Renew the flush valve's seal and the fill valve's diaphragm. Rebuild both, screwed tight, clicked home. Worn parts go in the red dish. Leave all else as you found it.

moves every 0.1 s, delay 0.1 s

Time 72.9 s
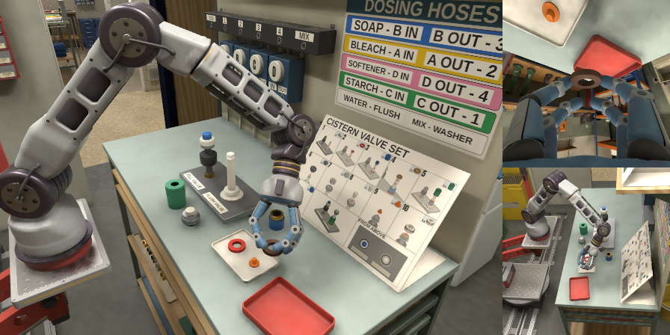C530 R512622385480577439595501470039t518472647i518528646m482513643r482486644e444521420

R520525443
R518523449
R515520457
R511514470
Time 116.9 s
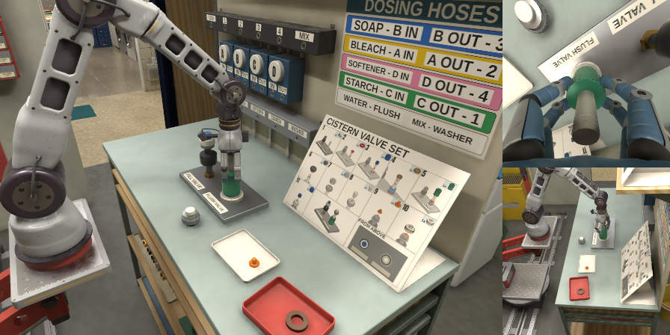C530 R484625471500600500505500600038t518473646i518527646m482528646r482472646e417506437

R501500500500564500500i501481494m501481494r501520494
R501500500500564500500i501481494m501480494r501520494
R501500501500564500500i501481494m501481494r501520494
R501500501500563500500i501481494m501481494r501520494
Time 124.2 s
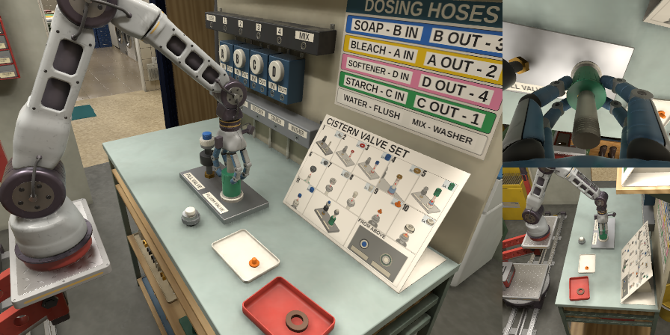C530 R484626471500600500562500422039t519473646i518528646m482528646r482472646e417506437

R500499501500563500500t499512497i500483495m500483495r500517495
R500499500500563500500t500505499i500493499m500493499r500507499
R501499500500563500500t500499500i500500501m500500501r500499500
R500499500500555499500i500501500m500501500
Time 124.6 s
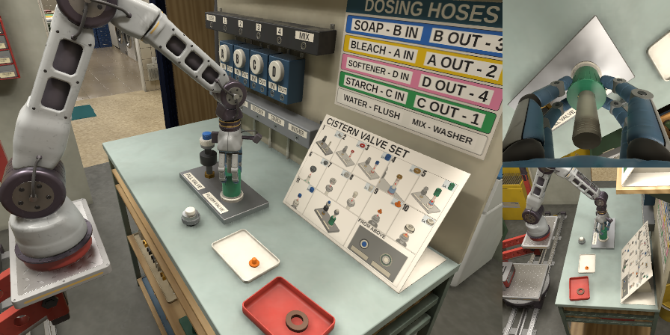C530 R484626471500600500479500402039t519473646i518528646m482528646r482472646e417506437

R500500500500543500500t500499500r500499500
R500500500500515500500i500500499m500500499
R500500500500487500500t500498500i500502500m500502500r500498500
R500500500500461500500t500495500i500505500m500505500r500494500
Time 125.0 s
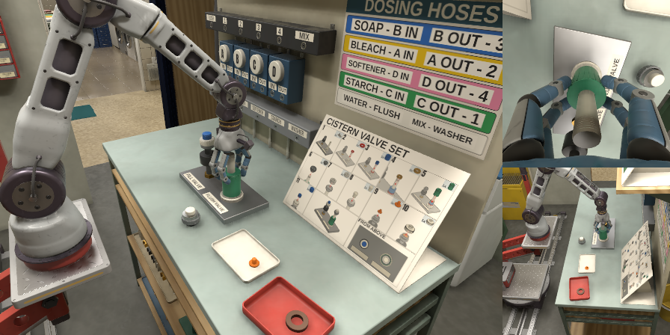C530 R484626471500600500430500429043t519471647i518530647m482531647r482470647e417506437

R500500500500446500500t500494500i500506500m500506500
R500501500500438500500i500504500m500504500r500496500
R499500500500437500500i500501500m500501500
R500500500500436500500
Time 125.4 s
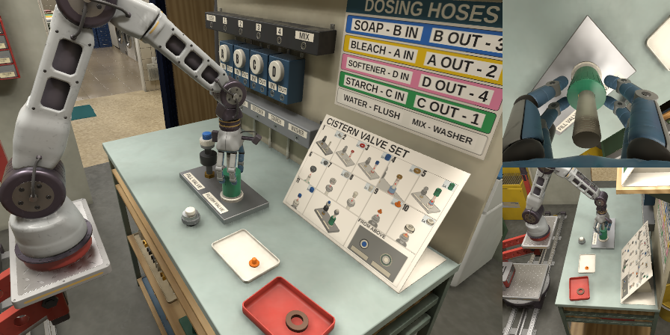C530 R484626471500600500489500401054t519465647i518535647m482536647r482465647e417506437

R500500500500436500500
R500500500500437500500t499500500
R500500500500437501500
R500500500500437501500
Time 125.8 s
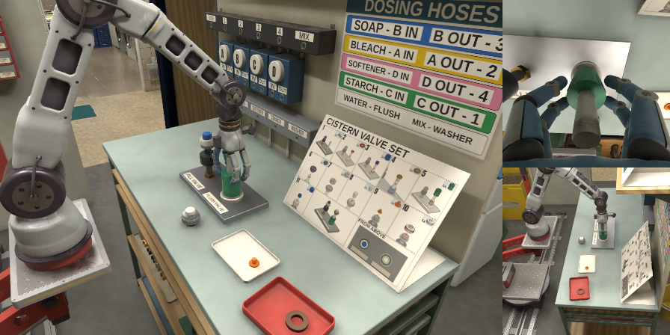C530 R484626471500600500569500428054t519465647i518535647m482535647r482465647e417506437

R500500500500436500500
R500500500500436500500
R500500500500436500500
R500500500500437500500
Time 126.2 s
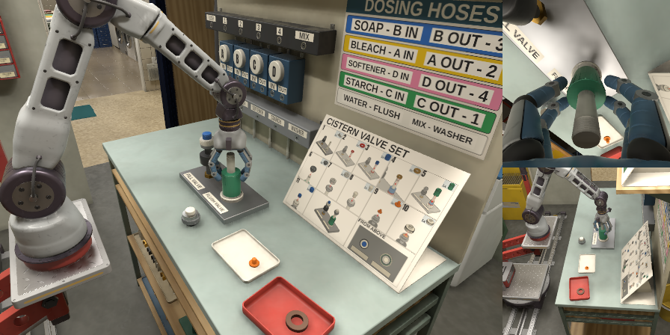C530 R484626471500600500600500508054t518465647i518535647m482535647r482465647e417506437

R500500500500437500500
R500500500500437501500
R500500500500436501500
R500500500500436500500
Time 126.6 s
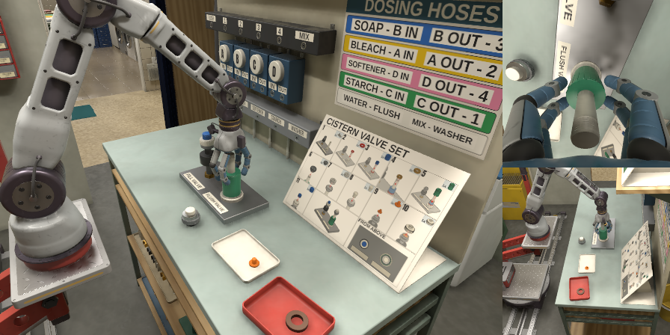C530 R484626471500600500557500582054t518465647i518535647m482535647r482465647e417506437

R500500500500437500500
R500500500500437500500
R500500500500437500500
R500500500500436500500
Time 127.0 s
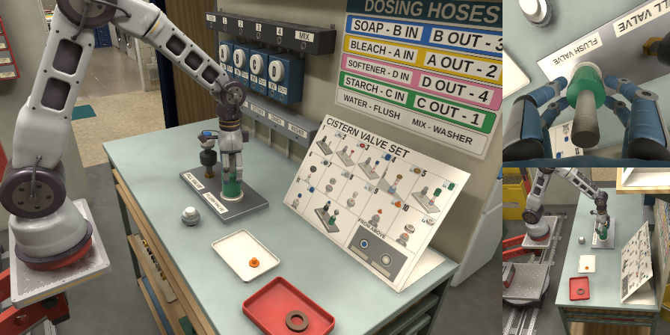C530 R484626471500600500473500596054t518465647i518535647m482535647r482465647e417506437

R500500500500436500500t500501500i500499500m500499500r500501500
R500500500500437500500t500505500i500495500m500495500r500505500
R500500500500438500500
R500500500500445500500t500505500i500495500m500495500r500505500
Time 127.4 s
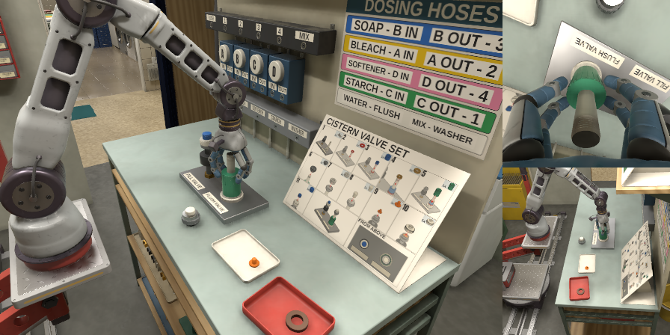C530 R484626471500600500409500540052t518466647i518534647m482534647r482466647e417506437

R500500500500456500500t500505500i500495500m500495500r500505500
R500500500500474500500t500505500i500495500m500495500r500505500
R500500500500489500500t501500500i500499500m500499500r500502500
Rt500505498i500493498m500493498r500507498
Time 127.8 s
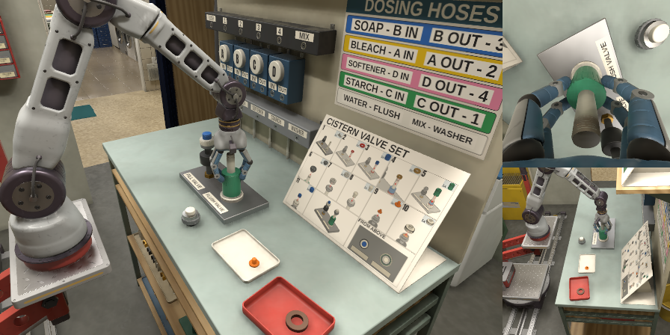C530 R484626471500600500402500480043t518471647i518530647m482530647r482471647e417506437

Rt500510497i500485496m500485496r500515496
Rt500515495i500478493m500478493r500521493
R500500500500505500500
R500500501500518500500t500514496i500480494m500480494
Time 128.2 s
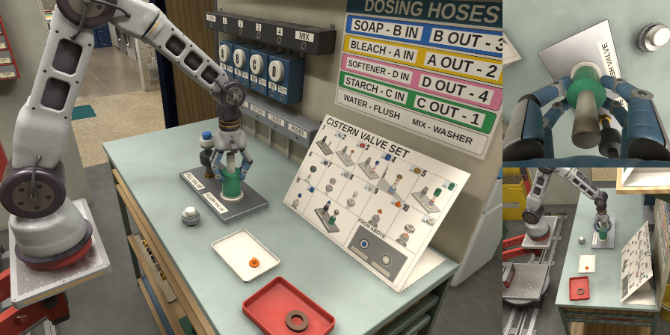C530 R484626471500600500402500478040t519472646i518528646m482528646r482472646e417506437

R500499501500533500500
R500499500500548500500
R500499500500558500500
R500499501500563500500
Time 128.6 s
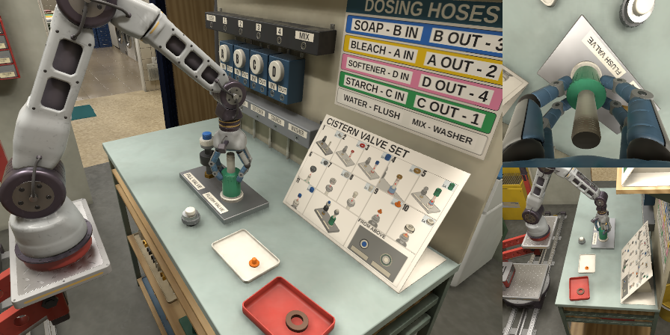C530 R484626471500600500404500529039t519472646i518528646m482528646r482472646e417506437

R500499501500564500500
R500499501500564500500
R500499501500564500500
R500499501500564500500
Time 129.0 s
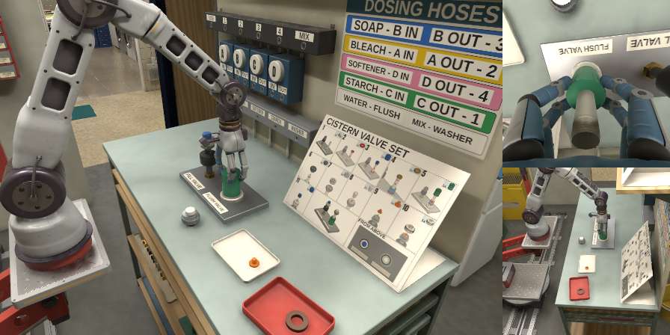C530 R484626471500600500462500592039t519472646i518528646m482527646r482472646e417506437

R500499501500564500500
R500499501500564500500
R500499501500563500500
R500499501500563500500
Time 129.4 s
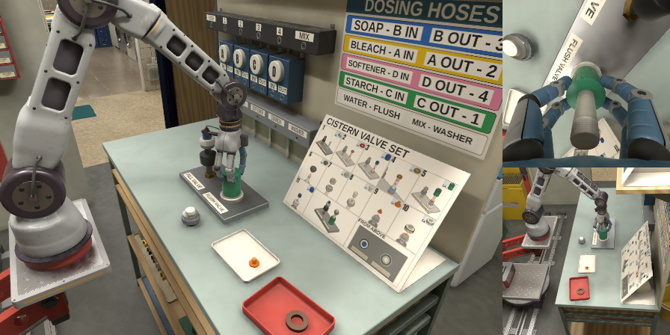C530 R484626471500600500547500588039t519472646i518527646m482527646r482472646e417506437

R500499501500564500500
R500499501500564499500
R500499501500564499500
R500499501500564500500
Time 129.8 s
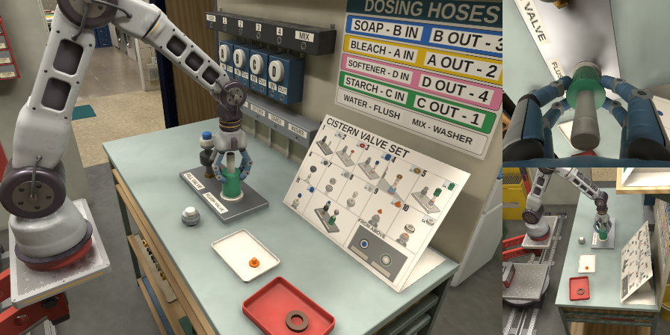C530 R484626471500600500598500520039t519472646i518527646m482527646r482472646e417506437

R501499501500564500500
R501499501500563500500
R500499501500563499500
R500499501500564499500
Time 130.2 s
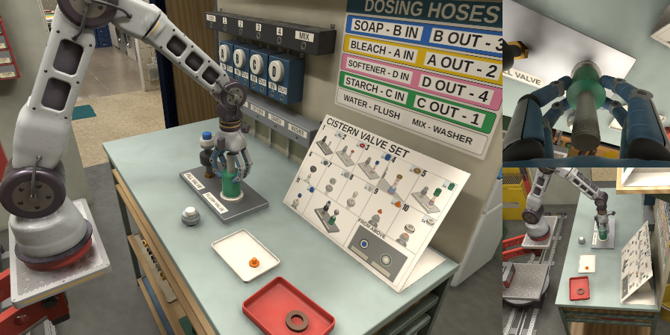C530 R484626471499600500578501437039t519472646i518528646m482527646r482472646e417506437

R501499501500564500500
R501499501500564500500
R501499501500564500500t499508498i501488497m501488497r501512497
R500499501500563499500t500501500i500498500m500498500r500502500
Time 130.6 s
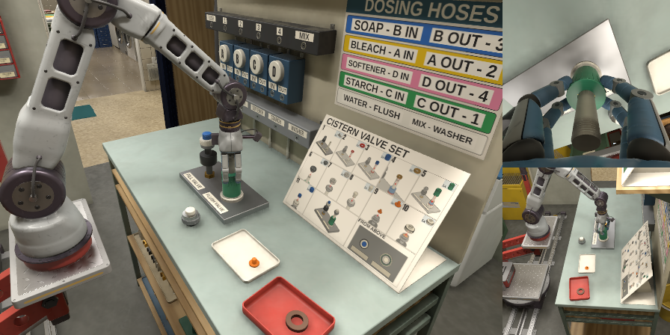C530 R484626471500600500500500400039t519472646i518528646m482528646r482472646e417506437

R501499501500559499500t500499500i500501500m500501500r500499500
R500499500500549500500
R500500500500531500500t500499500r500499500
R500500500500502500500t500499500i500500499m500500499r500499500
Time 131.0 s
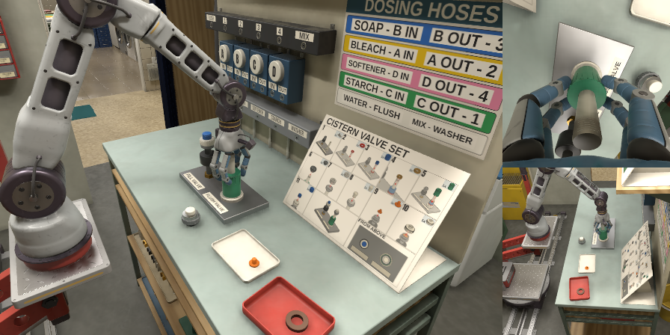C530 R484626471500600500432500427043t519471646i518530647m482530647r482471646e417506437

R500500500500475500500t500496500i500503500m500503500r500496500
R500500500500455500500t500494500i500505500m500505500r500494500
R500500500500445500500i500505500m500506500r500495500
R500500501500440500500t499498500i500503500m500503500
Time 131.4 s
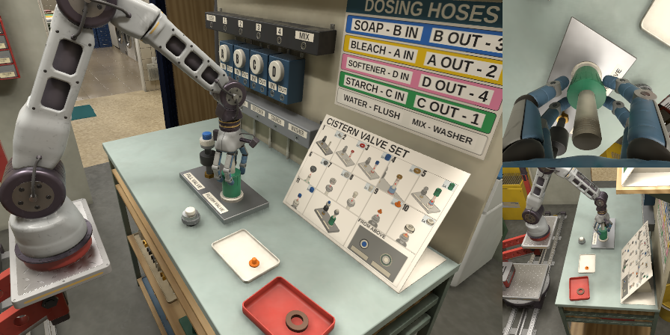C530 R484626471500600500464500407051t519466646i518533646m482533647r482467647e417506437

R500500500500440500500i500501500r500499500
R500500500500440500500
R500500500500440500500
R500500500500440500500
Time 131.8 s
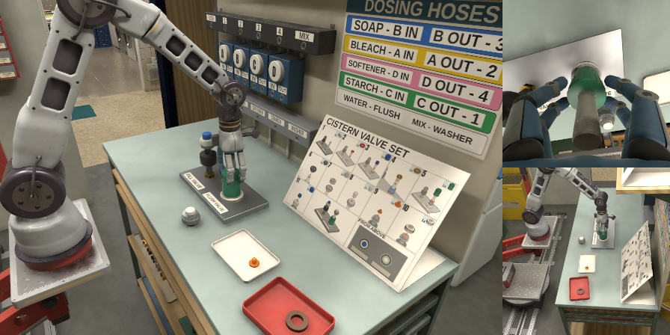C530 R484626472500600500545500411054t518465646i518535646m482536646r482465646e417506437

R500500500500440501500
R500500500500440501500
R500500500500440500500t500502500i500497500m500497500r500503500
R500500500500440500500t500505500i500495500m500495500r500505500
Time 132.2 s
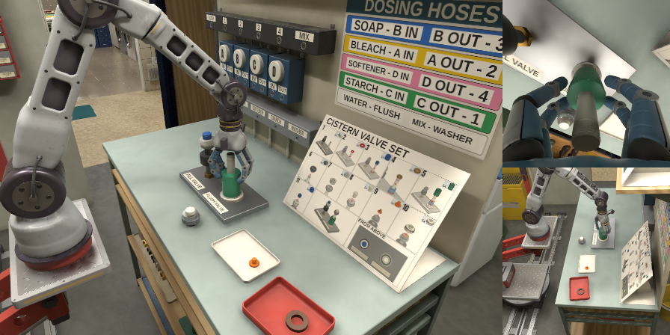C530 R484626472499600500596501473054t518465646i518535646m482535646r482465646e417506437

R500500500500443500500
R500500500500453500500t500505500i500495500m500495500r500505500
R500500500500467500500t500504500i500495500m500495500r500501500
R501500500500483500500t500505500i500495500m500495500r500499500
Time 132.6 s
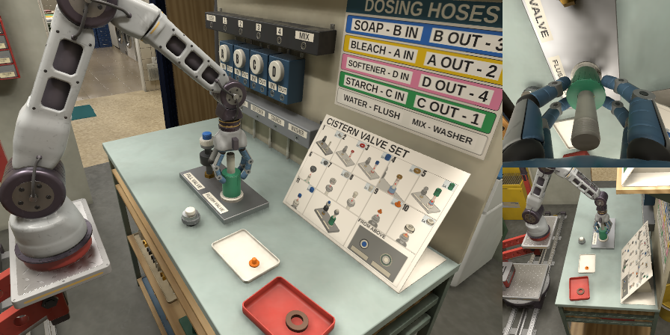C530 R484626472500600500590500543044t518470646i518530646m482531647r482469647e417506437

Rt500499500i500495500m500501500
R500500500t500504499i500496499m500495499r500507499
Rt500510498i500488497m500487497r500515497
R500500500500501500500t500517495i500480493m500478493r500523493
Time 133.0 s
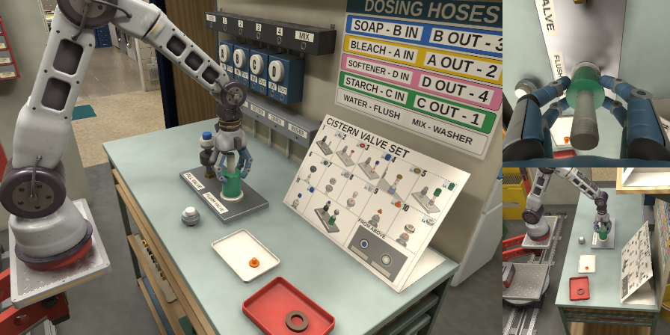C530 R484626472500600500586500551041t518470647i518528647m482529646r482469647e417506437

R500500500500511500500t500527490i500465485m500464485r500537485
R500500500500524500500t500537482i500451471m500450471r500550472
R500500500500539500500
R500499500500549500500
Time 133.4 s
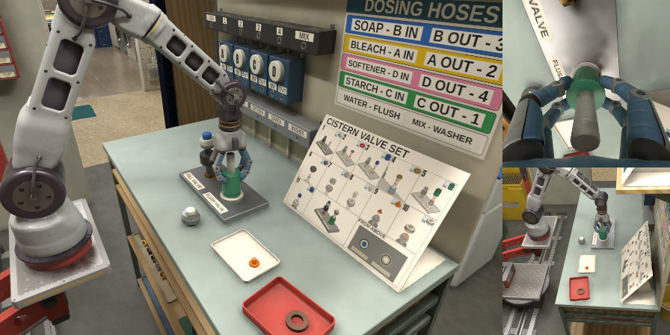C530 R484626471500600500595500532036t519474646i518526646m482527646r482472646e417506437

R500499500500549500500
R500499500500544500500
R500499500500537500500
R500499501500532500500
